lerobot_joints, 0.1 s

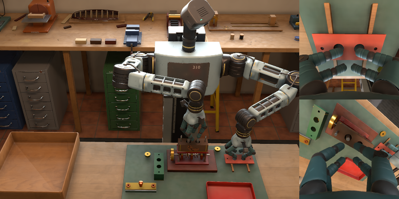R joints 110 16 -96 93 -71 88 133, 430 8 1055, 0 0 -100, -54 84 0, 18, tips 19 -17 131, 19 17 131, -19 16 131, -19 -16 131. L joints 86 66 -102 125 -101 78 -29, 382 231 881, 1 0 -100, 0 -100 0, 20, tips 19 18 108, 19 -18 108, -19 -12 108, -19 12 108. Torso joints 697. Base. Camera 1526 -147 2026, -81 -2 -59, -2 100 0
{"right_j1.pos": 110.1, "right_j2.pos": 15.6, "right_j3.pos": -96.4, "right_j4.pos": 92.8, "right_j5.pos": -70.7, "right_j6.pos": 88.1, "right_j7.pos": 132.8, "right_grip.pos": 16, "right_thumb_x.pos": 18.8, "right_thumb_y.pos": -16.8, "right_thumb_z.pos": 131.4, "right_index_x.pos": 18.6, "right_index_y.pos": 16.9, "right_index_z.pos": 131.3, "right_middle_x.pos": -18.6, "right_middle_y.pos": 16.3, "right_middle_z.pos": 131.4, "right_ring_x.pos": -18.6, "right_ring_y.pos": -16.4, "right_ring_z.pos": 131.3, "left_j1.pos": 86.3, "left_j2.pos": 65.8, "left_j3.pos": -102.4, "left_j4.pos": 125.1, "left_j5.pos": -100.9, "left_j6.pos": 77.6, "left_j7.pos": -29.2, "left_grip.pos": 18, "left_thumb_x.pos": 18.6, "left_thumb_y.pos": 18.3, "left_thumb_z.pos": 108.2, "left_index_x.pos": 18.6, "left_index_y.pos": -18.3, "left_index_z.pos": 108.3, "left_middle_x.pos": -18.6, "left_middle_y.pos": -12.3, "left_middle_z.pos": 108.2, "left_ring_x.pos": -18.6, "left_ring_y.pos": 11.6, "left_ring_z.pos": 108.2, "t1.pos": 697.2, "forward.pos": 0.0, "left.pos": 0.0, "turn_left.pos": 0.0}

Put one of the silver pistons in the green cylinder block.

{"right_j1.pos": 110.3, "right_j2.pos": 15.7, "right_j3.pos": -96.4, "right_j4.pos": 93.1, "right_j5.pos": -70.9, "right_j6.pos": 88.1, "right_j7.pos": 133.0, "right_grip.pos": 16, "right_thumb_x.pos": 18.8, "right_thumb_y.pos": -17.0, "right_thumb_z.pos": 131.5, "right_index_x.pos": 18.6, "right_index_y.pos": 16.8, "right_index_z.pos": 130.9, "right_middle_x.pos": -18.6, "right_middle_y.pos": 17.0, "right_middle_z.pos": 131.1, "right_ring_x.pos": -18.6, "right_ring_y.pos": -17.1, "right_ring_z.pos": 131.0, "left_j1.pos": 88.6, "left_j2.pos": 66.6, "left_j3.pos": -100.3, "left_j4.pos": 126.2, "left_j5.pos": -97.8, "left_j6.pos": 80.6, "left_j7.pos": -29.5, "left_grip.pos": 24, "left_thumb_x.pos": 18.6, "left_thumb_y.pos": 21.4, "left_thumb_z.pos": 109.0, "left_index_x.pos": 18.6, "left_index_y.pos": -21.7, "left_index_z.pos": 109.1, "left_middle_x.pos": -18.6, "left_middle_y.pos": -21.0, "left_middle_z.pos": 108.6, "left_ring_x.pos": -18.6, "left_ring_y.pos": 21.1, "left_ring_z.pos": 108.6, "t1.pos": 697.3, "forward.pos": 0.0, "left.pos": 0.1, "turn_left.pos": 0.0}
